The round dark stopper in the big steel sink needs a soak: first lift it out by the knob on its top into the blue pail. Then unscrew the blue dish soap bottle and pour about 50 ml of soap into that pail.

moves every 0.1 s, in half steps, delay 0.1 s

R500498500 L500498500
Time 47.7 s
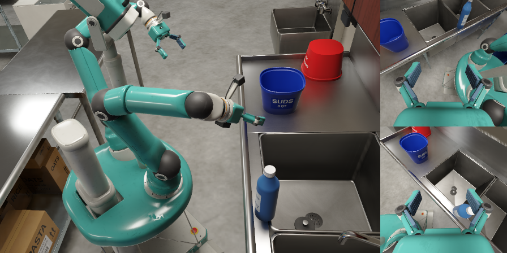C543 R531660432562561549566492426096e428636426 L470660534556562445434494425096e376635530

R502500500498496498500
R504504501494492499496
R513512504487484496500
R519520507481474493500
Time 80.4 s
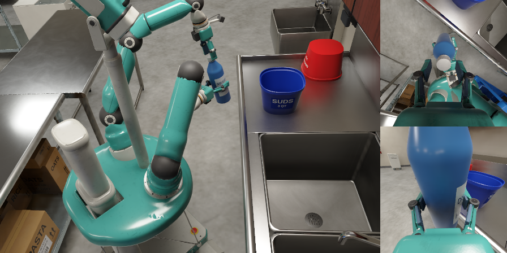C543 R515713552570498571571487430068e487650479 L505674550521598502546492411055e427642533

L502508500500500500460
L500502498500500500460
L498498498500500500460
L498496498500500500465
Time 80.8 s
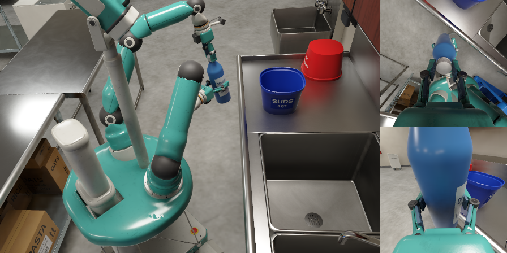C543 R515713552570498571571487430068e487650479 L506676550520598502546492411033e427642534

hold
hold
L498496498500496500500
L498496498496478501500
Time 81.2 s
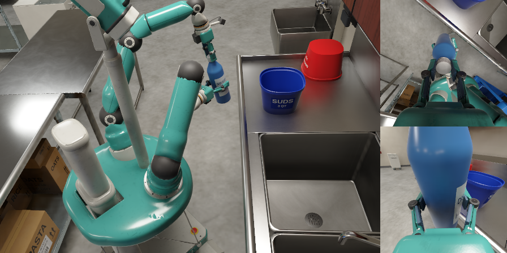C543 R515713552570498571571487430068e487650479 L506676550520598502546492412032e427642534

L498496498490454500500
R500498498502504500500 L500498498484422498500
R500498498502506500500 L498498500479398497500
L498496500477390497500
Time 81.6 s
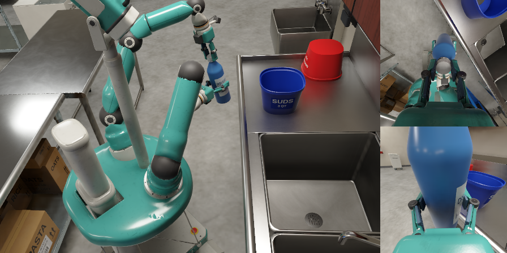C543 R515713552570498572571487431068e487650478 L506676550520598502577486438032e427642534

L498494498477390497500
L500494498479390497500
L500496498479390497500
L500496500479392497500
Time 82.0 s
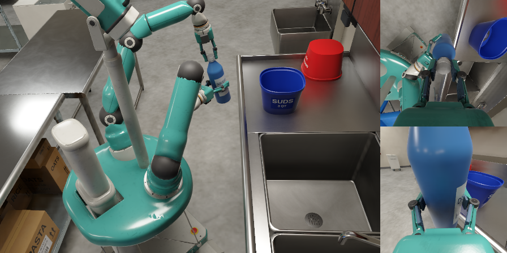C543 R516713552571498571570488430068e486650479 L505676550519598502597481515032e427642534

L500496500479392495500
L500494500479390495500
L500494500481390497500
L500494500481390497500
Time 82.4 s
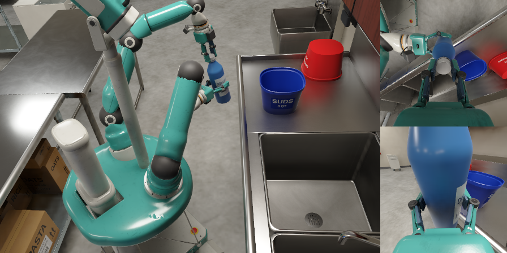C543 R516713552571498571570488430068e487650479 L505676550520598500556488582032e427642534

R498496498 L500494500481390497500
L500494502481390497500
L500494502481390497500
L500496502482390499500
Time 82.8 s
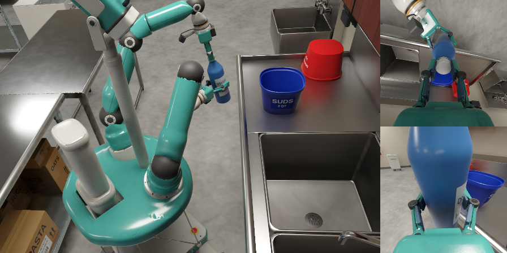C543 R516713552571498571570488430068e486650479 L505676550520598500480504598032e427642534

L498496502482390499500
L498496502482390499500
L498496502482390499500
L498496500482390501500
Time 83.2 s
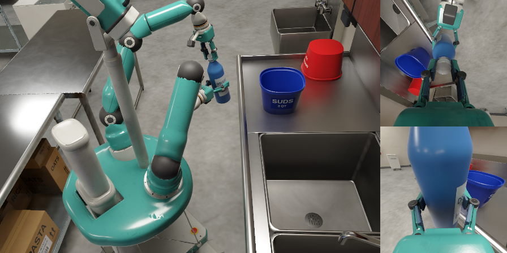C543 R515713552571498571570488430068e486650479 L506676550521598500416518552032e427642534

L498496500482390501500
L496496501482390501500
L496496501480390501500
L496496501480390501500
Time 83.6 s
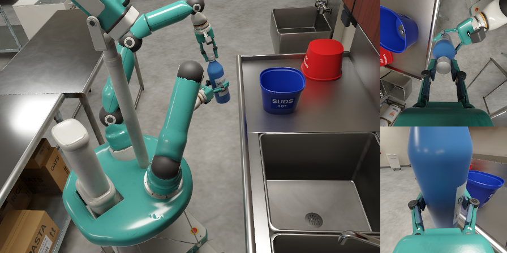C543 R515713552571498571570488430068e486650479 L506676550521598501406521473032e427642534

L496496501480390501500
L498496500478392499500
L498496500477394497500
L498496500482412499500
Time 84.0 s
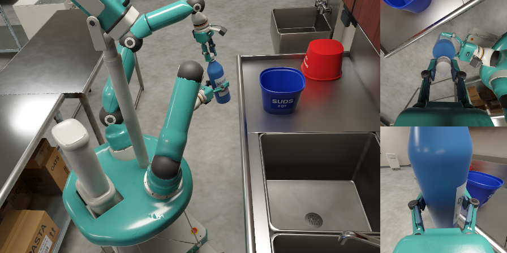C543 R515713552571498571570487430068e486650479 L506675550520598501455511412032e428642533

L498496498488436498500
L498494498494466499500
L496492499498488500500
L496490499
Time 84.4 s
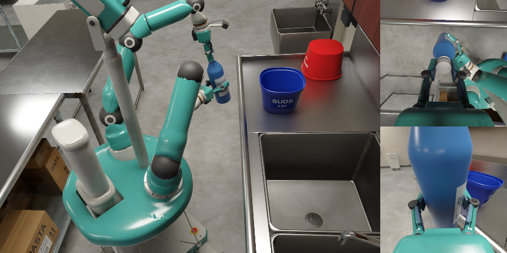C543 R515713552571498571570487430068e486650479 L505675550520598502492503400032e427642534

L498490498
L498492498
hold
L498496498
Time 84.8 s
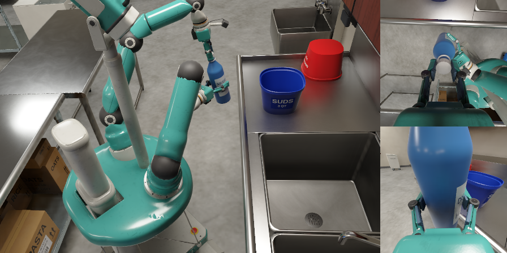C543 R515713552571498571570487430068e486650479 L505674550520598502493503400032e428642533

R498496498500498502500
hold
hold
L498492500
R500496500 L498488500
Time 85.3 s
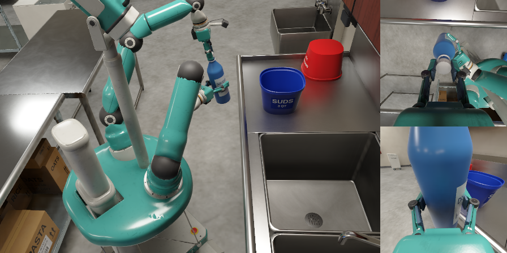C543 R515713552570498571570487430068e486650479 L505674550520598502493503400032e428642533

L496478499
L491466497
L477450493
R500494498500500498500 L462442488
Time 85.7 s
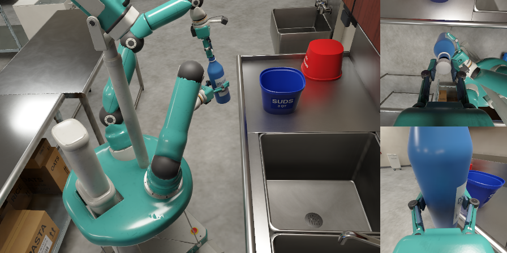C543 R516713552570498571570488430068e487650479 L504670550520598502493503400032e429642533

R509490493498502498500 L449446482
R522486484496506499500 L444462480
R544480473492510499500 L457482484
R565474462488514500500 L474496490
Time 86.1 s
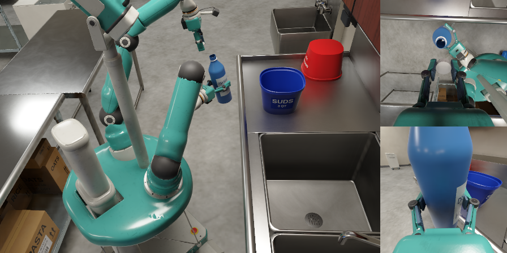C543 R518712551572499570569486429068e487649477 L495660547520598502493504400032e423639531

R582468453486516498500 L489502494
R587466450486518498500
R589464448485518496500
R589464448483518497500
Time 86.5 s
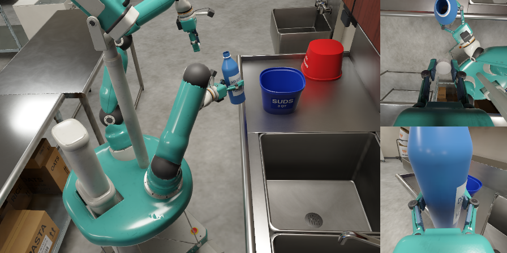C543 R534706542579505561561478424068e493645465 L492660545520598502493503400032e418637531

R589468448481518497500
R589468450481516495500
R592472453481516493500
R595474457479514493500
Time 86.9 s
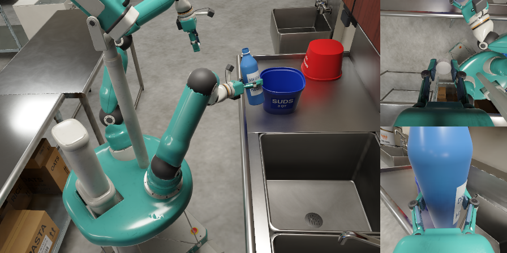C543 R554700531586510550550466420068e497642453 L491660545520598502493503400032e418637531

R597480463476514492500
R598484469474512490500
R599494475474512490500
R602500478472510488500
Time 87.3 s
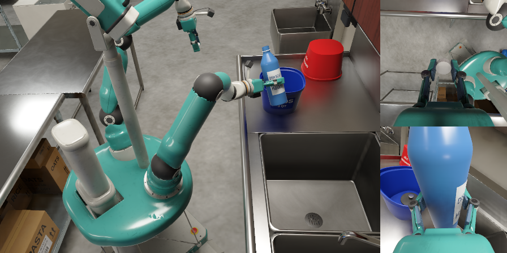C543 R575696523591511539539450423068e502644448 L491660545520598502493503400032e418637531

R601512486470508486500
R596520491470508486500
R574524497474506490500
R551520500481504493500
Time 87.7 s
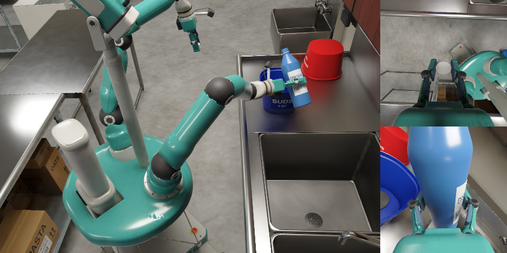C543 R597699520595510530529431433068e511652452 L492660545520598502493503400032e418637531

R528512500489502494500
R514504502493502495500
R504500501
hold
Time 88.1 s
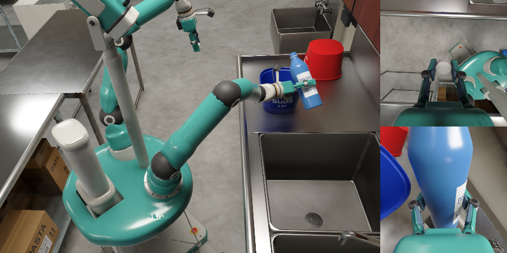C543 R605703520596509527524424440068e515657455 L492660545520598502493503400032e418637531

hold
L498496498
hold
hold
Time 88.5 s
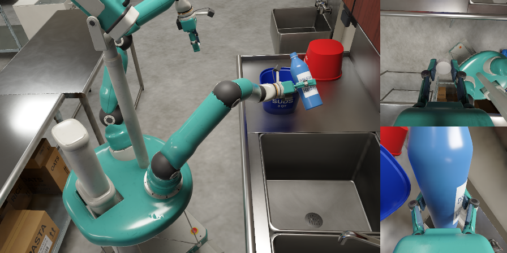C543 R605703520596509527524424440068e516657456 L492660545520598502493503400032e418637531

hold
hold
R496494499
hold
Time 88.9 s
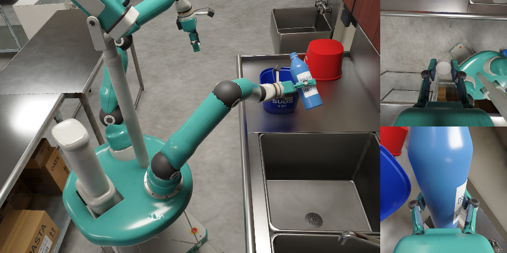C543 R605703520596509527524424440068e516657456 L492660546520598502493503400032e418637531

R498494498
hold
R501504494491500497500
R504518485479500493500
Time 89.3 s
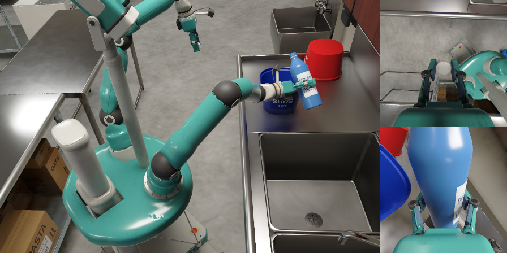C543 R605703520596509527524424440068e515657455 L492660546520598502493503400032e418637531

R507528481470500488500
R507526481470500486500
R505516483470500488500
R504498485470500488500
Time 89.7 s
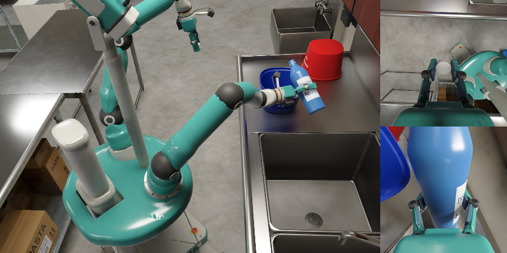C543 R607708517596507526518413455068e518660456 L492660545520598502493503400032e418637531

R502484488468500489500
R500478490468500487500
R501476492470500486500
R501474494470500488500
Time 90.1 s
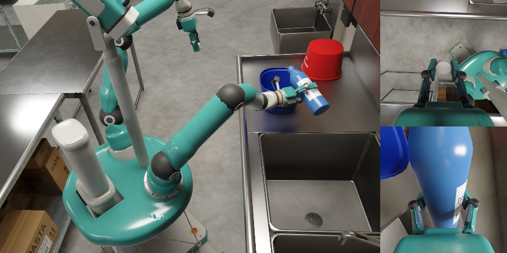C543 R608707515597504524510403477068e518660454 L492660545520598502493503400032e418637531

R499476496474500490500
R498478498478500491500
R498486500485500494500
R498490500
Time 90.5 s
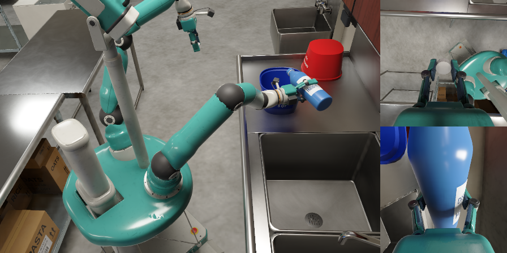C543 R608703514597501524502400496068e518659454 L492660545520598502493503400032e418637531

hold
hold
hold
hold
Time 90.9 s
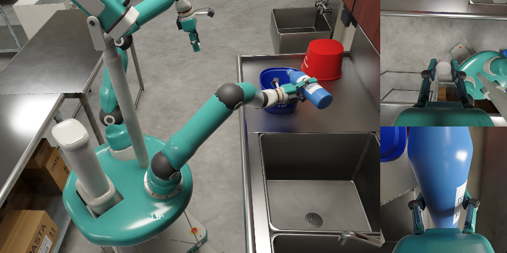C543 R608703514597501524501400499068e518658454 L492660546520598502493503400032e418637531

hold
hold
R498490498493500497500
R498484500489500494500
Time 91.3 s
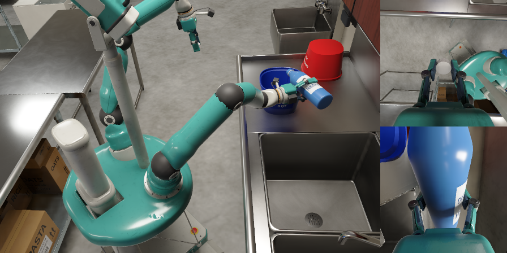C543 R608703514597501524501400499068e518658454 L492660546520598502493503400032e418637531

R498480502487500494500
R498480502487500494500
R496484501
R496490499498500498500
